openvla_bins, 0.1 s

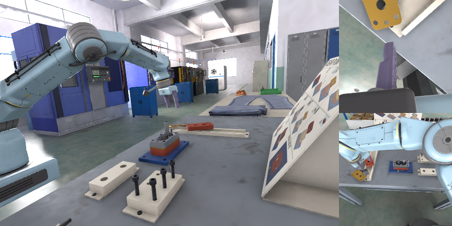R -2 -38 842, 26 94 20, 50 5 -87, 68. Camera 237, -8 -98 -18

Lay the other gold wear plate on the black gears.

132 140 143 123 124 134 239
